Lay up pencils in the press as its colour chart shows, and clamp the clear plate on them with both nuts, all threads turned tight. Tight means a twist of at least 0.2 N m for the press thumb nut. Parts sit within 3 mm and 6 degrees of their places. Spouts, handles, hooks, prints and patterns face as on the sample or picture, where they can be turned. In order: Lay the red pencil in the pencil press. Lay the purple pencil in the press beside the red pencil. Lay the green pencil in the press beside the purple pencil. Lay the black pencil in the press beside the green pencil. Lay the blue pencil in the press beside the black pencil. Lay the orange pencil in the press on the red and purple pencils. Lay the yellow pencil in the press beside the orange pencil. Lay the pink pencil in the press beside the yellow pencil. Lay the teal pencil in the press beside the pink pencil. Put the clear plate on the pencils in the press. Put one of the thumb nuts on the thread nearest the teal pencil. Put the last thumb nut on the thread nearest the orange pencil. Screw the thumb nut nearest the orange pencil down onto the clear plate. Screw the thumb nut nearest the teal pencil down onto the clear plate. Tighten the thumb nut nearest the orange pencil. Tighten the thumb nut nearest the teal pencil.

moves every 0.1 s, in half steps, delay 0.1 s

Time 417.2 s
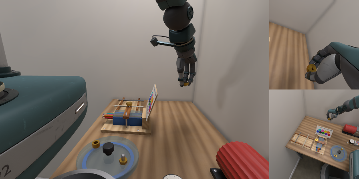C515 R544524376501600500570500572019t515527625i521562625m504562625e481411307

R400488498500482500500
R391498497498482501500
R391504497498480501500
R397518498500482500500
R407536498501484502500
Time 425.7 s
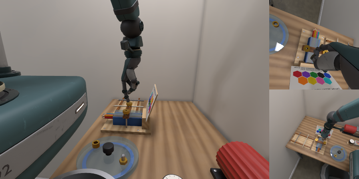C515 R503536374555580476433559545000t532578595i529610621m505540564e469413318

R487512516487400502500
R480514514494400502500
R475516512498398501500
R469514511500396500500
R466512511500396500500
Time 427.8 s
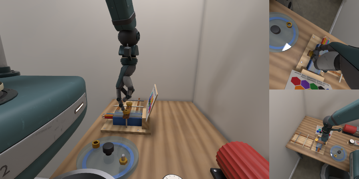C515 R499543371553580472429560536000t532578595i530609621m505540564e470418325

R489508469502622499500
R482510474500622500500i497503499
R475510478500622500500
R472508483498622501500
R470508489498622501500i496503499
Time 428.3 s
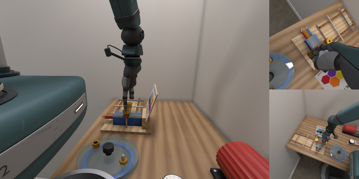C515 R492543364501580440500560580000t532578595i530609621m505540564e472415321

R469508497498622501500
R468508503497622502500
R471508510497622502500i497503500
R474508515497622502500
R479508522495622503500
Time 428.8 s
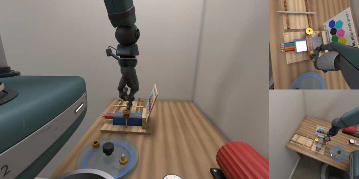C515 R483543366448581474571559539000t532578595i528610621m505540564e469413317

R483508524495622503500
R489508527495622503500i498502499
R495508528495622503500
R504510527497622502500i498502499
R509510528497620502500i497502499
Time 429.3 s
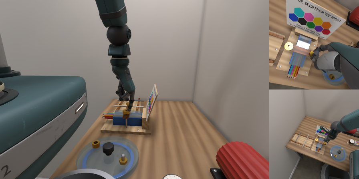C515 R480543376451580536566560455000t532578595i529611621m505540564e466412318

R516510523497620502500i497503498
R519508521498614501500
R513500513500574500500i497503499
R502494503500522500500i497502500
R488494493500458500500
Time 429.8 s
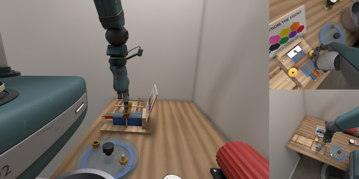C515 R486543382499580560501560420000t532578595i528611620m505540564e465414321

R479496483502410499500i500499500
R480498475502386499500i502498501
R484500472500380500500i502498501
R490500471500380500500
R496500469500380500500i501499500
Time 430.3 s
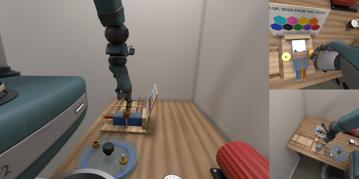C515 R480542377459580544555560442000t532578595i528611621m505540564e465412318

R503500466500380500500
R509500467500380500500
R517500472500380500500
R522500475500380500500
R526500482500380500500
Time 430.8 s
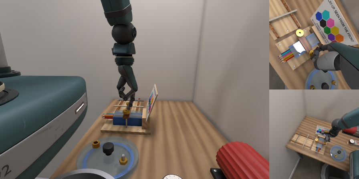C515 R481542367442580483577560522000t532578595i529610621m505540564e468412316

R531500489500380500500
R533500495500380500500
R532500500500380500500
R530500509500380500500
R527500515500380500500
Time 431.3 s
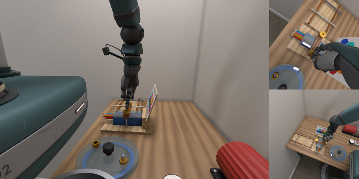C515 R491542363488580441516560578000t532578595i529610621m505540564e471414319

R524500520500380500500
R520500525500382500500
R513500530500382500500
R507500532500380500500
R499500530500380500500
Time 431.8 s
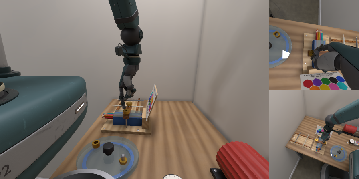C515 R499542369547580462438560550000t532578595i529610621m505540564e471417323

R491500530500380500500
R485500527500380500500
R481500525500380500500
R475498520500380500500
R474498515500390500500
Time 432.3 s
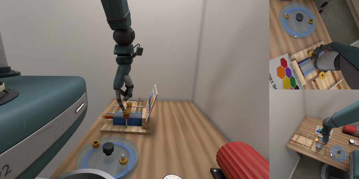C515 R497542380555580525427560467000t532578595i529610621m505540564e467417324

R483500507500430500500
R492500503500472500500
hold
R500500500
hold
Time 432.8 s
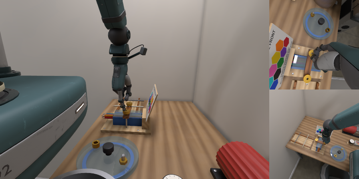C515 R492542383534580549454560434000t532578595i529610621m505540564e466415323

R502508499
R503514498500510500500
R513512494500550500500
R525512490502592499500
R529510485502614499500
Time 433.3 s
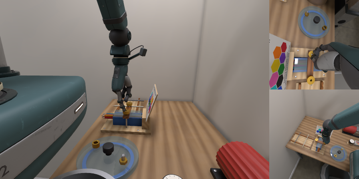C515 R494543381545580539440559447000t532578595i529607622m505540564e466416324

R525510480503620498500i499504499
R520510476503622498500
R515508473503622498500
R509508470503622498500
R502508467503622498500i498504499
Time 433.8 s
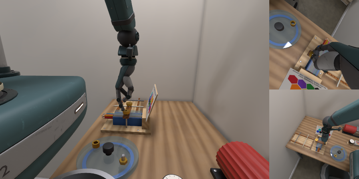C515 R499543372556580478425560527000t532578595i530609622m505540564e470418325

R495508467503622498500
R489510469502622499500i497503499
R480510475500620500500i497504498
R476510480500622500500
R474508484498622501500i496504498
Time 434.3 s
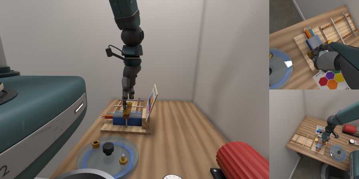C515 R493543364508580441490560580000t532578595i530609622m505540564e472416322

R470508489498622501500
R469508497498622501500
R466508504497622502500i496503499
R471506510497622502500i497503499
R474508515497622502500
